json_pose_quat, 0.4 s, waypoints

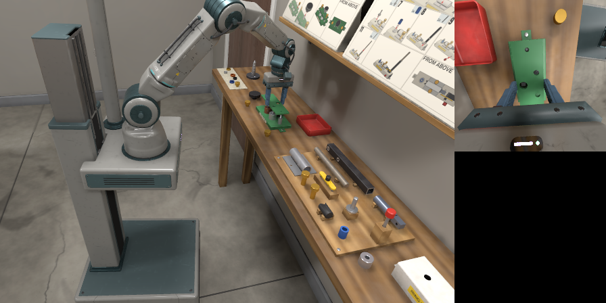R 549 246 78, 0 -1 -100, -98 -21 0, 56. Base. Camera 248 -942 679, 8 81 -58, 100 -6 6
{"arm": {"position": [0.549, 0.246, 0.078], "rotation": [0.006, 0.779, -0.627, 0.004], "gripper": 0.056}, "base": [0.000, 0.000, 0.000]}

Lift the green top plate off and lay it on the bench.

{"arm": {"position": [0.482, 0.230, 0.070], "rotation": [0.007, 0.778, -0.629, 0.003], "gripper": 0.046}}
